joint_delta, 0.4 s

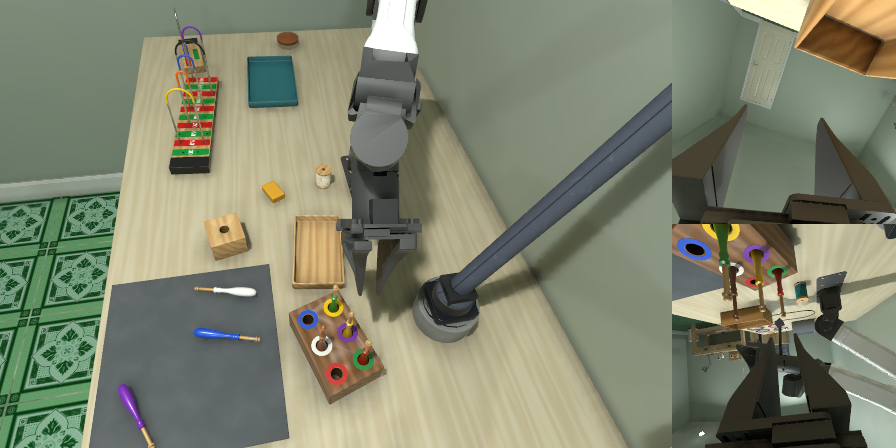R joints 70 -26 129 26 80 -10, 149 7 157, 10 78 -62, -99 11 -3, 22. L joints -9 -48 164 -11 75 5, 352 298 126, 96 -11 -24, 8 99 -14, 75. Camera 270 249 634, -16 -58 -80, -98 19 6

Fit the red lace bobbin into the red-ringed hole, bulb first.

R518506500496510487500
